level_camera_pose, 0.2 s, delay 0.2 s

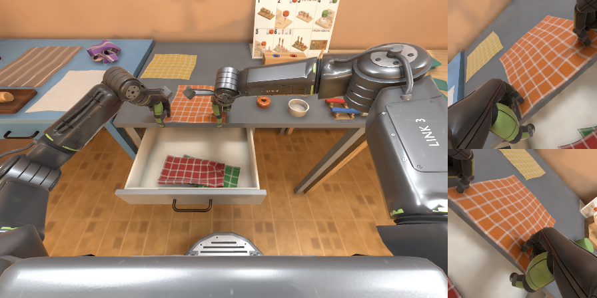R -22 447 456, 0 100 -10, -16 9 98, 29, tips 15 16 124, 15 77 125, 6 44 74, -10 40 66, -21 39 60. L -223 446 458, 1 100 -9, -15 -9 -99, 29, tips 15 -16 124, 15 -77 126, 6 -44 74, -10 -40 66, -22 -39 60. Base. Head 0 54. Camera 1304, 0 81 58, 100 0 0
R495612364500600490484509598029t500500500i500500500m500500500r500500500l500500500 L444612364501600491485491401029t500500500i500500500m500500500r500500500l500500500 B500500500 E500500

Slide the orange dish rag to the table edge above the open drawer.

R495612363500600490484510598029i500500501 L444612363501600491485491401029i501500499l501500500 E501500
